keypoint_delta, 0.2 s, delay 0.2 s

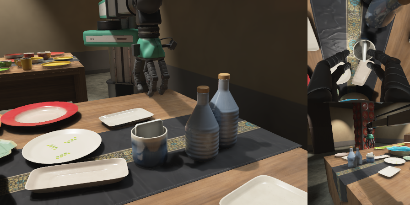R -15 205 778, 0 100 0, 52 0 -85, 42, tips 18 -29 147, 18 29 146, -18 29 146, -18 -29 146. Camera 1173, -1 30 95, 100 3 0

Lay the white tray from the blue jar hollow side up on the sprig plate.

R482500469502500500498500498t500501499i500500500m500500500r500500500
